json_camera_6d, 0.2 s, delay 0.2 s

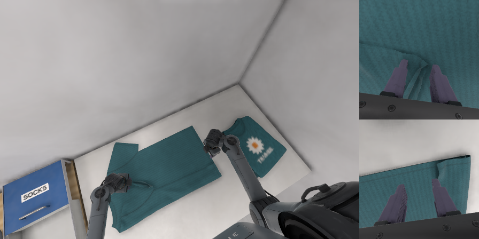R 182 198 901, 6 52 85, 45 74 -49, 44. L -308 382 894, 0 41 91, -3 -91 41, 40. Base. Head -27 65. Camera 1009, 0 -42 -91
{"right": {"position": [0.182, 0.198, 0.901], "rotation": [0.888, -0.418, 0.190, 0.454, 0.742, -0.493], "gripper": 0.044}, "left": {"position": [-0.308, 0.382, 0.894], "rotation": [-1.000, 0.026, -0.012, -0.028, -0.911, 0.412], "gripper": 0.040}, "base": [0.000, 0.000, 0.000], "head": [-0.479, 1.142]}

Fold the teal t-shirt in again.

{"right": {"position": [0.182, 0.198, 0.901], "rotation": [0.888, -0.418, 0.190, 0.454, 0.742, -0.493], "gripper": 0.044}, "left": {"position": [-0.309, 0.354, 0.870], "rotation": [-1.000, -0.002, -0.001, 0.002, -0.911, 0.412], "gripper": 0.044}, "base": [0.000, 0.000, 0.000], "head": [-0.479, 1.142]}
